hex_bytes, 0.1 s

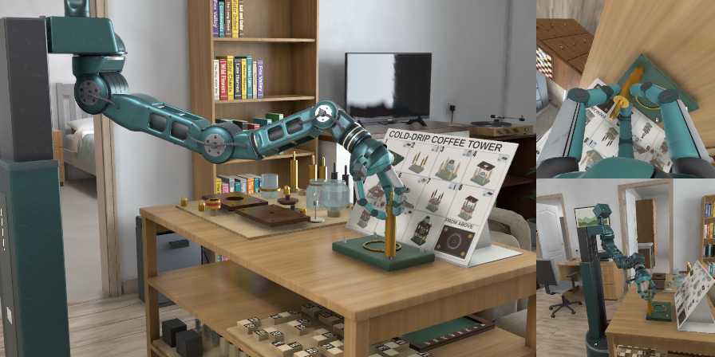R 259 320 1388, 38 93 -4, -57 26 78, 19, tips 0 -18 151, 14 8 152, -16 9 151. Base. Camera 1273, 0 18 98, 100 1 0

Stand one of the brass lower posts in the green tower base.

80180180E800800800F958008008008008008008008007F3800800800
